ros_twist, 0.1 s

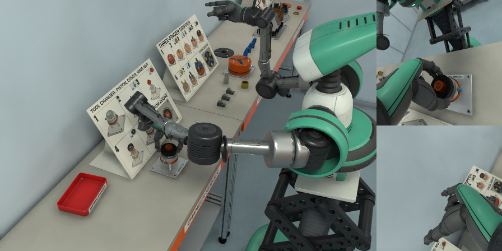R 550 -222 469, 88 46 -8, 46 -89 -3, 72, tips 15 -12 123, 15 106 124, 6 44 75, -10 40 66, -21 39 60. L 524 177 88, 0 1 -100, 85 53 1, 54, tips 14 -12 125, 24 -80 126, 6 -81 126, -9 -40 66, -21 -39 59. Base. Camera 16 1073 966, 35 -72 -60, -90 -43 0

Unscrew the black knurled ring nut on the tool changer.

right_twist: {linear: {x: 0.000, y: 0.000, z: 0.000}, angular: {x: 0.00, y: 0.00, z: 0.00}}
right_gripper: {position: 0.071}
right_thumb: {thumb_x: 0.000, thumb_y: 0.000, thumb_z: 0.000}
right_index: {index_x: 0.000, index_y: 0.000, index_z: 0.000}
right_middle: {middle_x: 0.000, middle_y: 0.000, middle_z: 0.000}
right_ring: {ring_x: 0.000, ring_y: 0.000, ring_z: 0.000}
right_little: {little_x: 0.000, little_y: 0.000, little_z: 0.000}
left_twist: {linear: {x: -0.007, y: -0.004, z: -0.001}, angular: {x: 0.00, y: 0.01, z: 1.99}}
left_gripper: {position: 0.036}
left_thumb: {thumb_x: 0.008, thumb_y: -0.158, thumb_z: -0.040}
left_index: {index_x: -0.009, index_y: 0.086, index_z: -0.012}
left_middle: {middle_x: 0.000, middle_y: 0.076, middle_z: -0.020}
left_ring: {ring_x: 0.000, ring_y: 0.010, ring_z: -0.020}
left_little: {little_x: 0.000, little_y: 0.000, little_z: -0.010}
cmd_vel: {linear: {x: 0.000, y: 0.000}, angular: {z: 0.00}}
